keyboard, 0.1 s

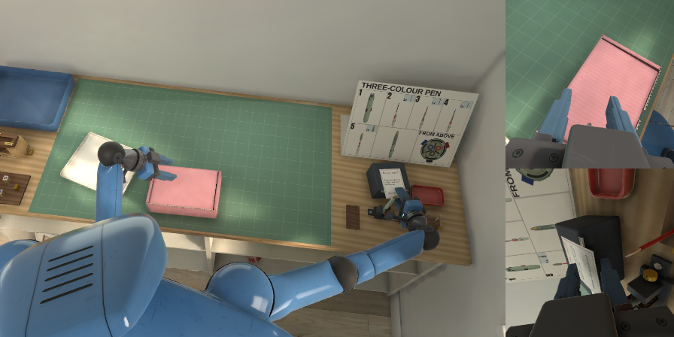R 586 1302 615, -5 50 86, 3 86 -50, 30. L -198 1237 656, 64 74 20, 29 0 -96, 48. Base. Camera 1381, 5 88 47, 100 -6 0

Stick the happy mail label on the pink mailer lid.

R> x29
